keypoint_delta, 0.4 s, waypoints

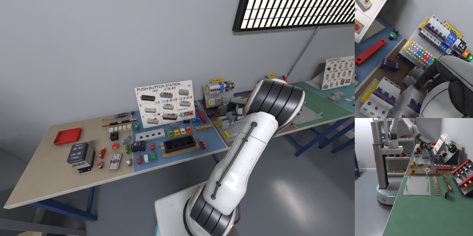R 402 644 671, 0 100 1, -26 -1 97, 52, tips 22 17 177, 22 115 178, 9 64 89, -15 61 79, -31 59 72. Base. Head -19 45. Camera 1588, 0 71 71, 100 0 0

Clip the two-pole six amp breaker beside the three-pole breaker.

R489530498495501517503501485t501526497i502473496m500499500r500500501l501500501 B500500500 E501500
